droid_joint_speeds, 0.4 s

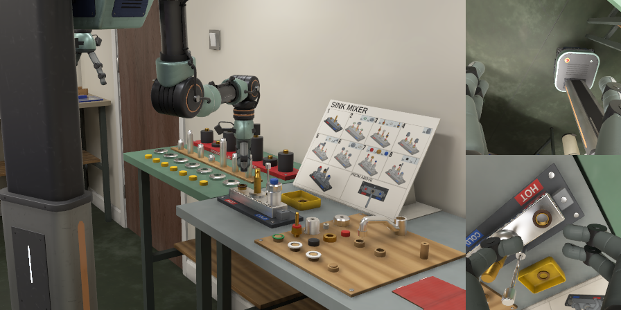R joints 1 -4 91 -4 -92 -29, 423 -214 94, 0 0 -100, 87 49 0, 40, tips 0 -30 130, 12 28 131, -12 28 131. L joints -43 141 119 -70 30 -52, 410 363 322, 0 0 -100, 0 -100 0, 126, tips 0 75 145, 12 -74 147, -12 -74 147. Torso joints 944. Base. Camera -973 -981 531, 84 48 -24, 50 -87 0

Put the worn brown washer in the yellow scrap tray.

[0.02, 0.00, -0.36, -0.02, 0.35, 0.06, 0.68, 0.000, 0.000, 0.000, 0.000, 0.000, 0.000, 0.000, 0.000, 0.000, 0.01, -0.02, 0.01, -0.03, 0.01, 0.02, 0.00, 0.000, 0.000, 0.000, 0.000, 0.000, 0.000, 0.000, 0.000, 0.000, 0.000, 0.000, 0.000, 0.000]
